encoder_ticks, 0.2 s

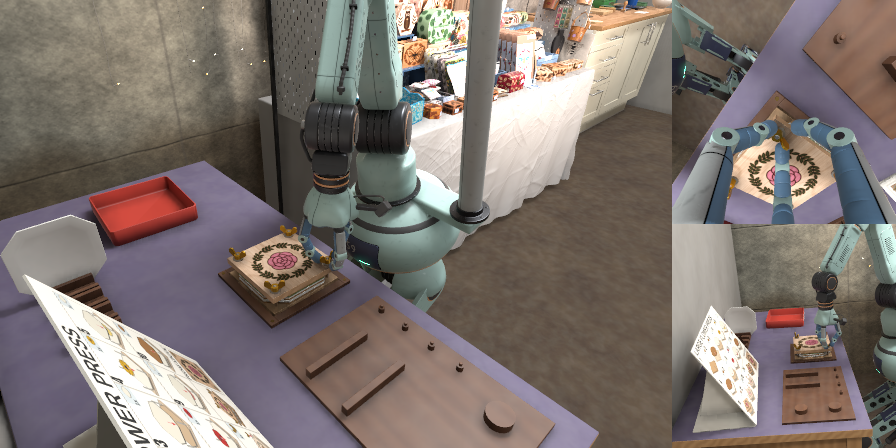R joints -31 -1 132 -10 40 28, 265 163 66, 0 0 -100, 98 18 0, 22, tips 0 -17 146, 16 9 146, -20 9 147. Torso joints 149. Base. Camera 690 650 560, -56 -62 -54, -75 66 1
1693,2034,3549,1938,2502,2367,22,0,-17,146,16,9,146,-20,9,147,149,0,0,2048

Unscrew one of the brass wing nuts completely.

1692,2032,3552,1937,2501,2318,19,0,-18,147,16,9,146,-13,9,146,149,0,0,2048
